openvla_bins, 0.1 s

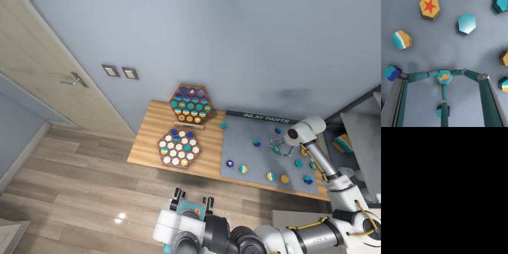R 534 135 891, 1 47 88, -75 59 -31, 40, tips 0 -27 199, 23 13 199, -22 13 200. Base. Camera 879, -1 -47 -88

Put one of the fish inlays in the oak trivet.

128 128 128 128 128 128 33 128 129 128 131 129 128 126 130 128 128 128 128
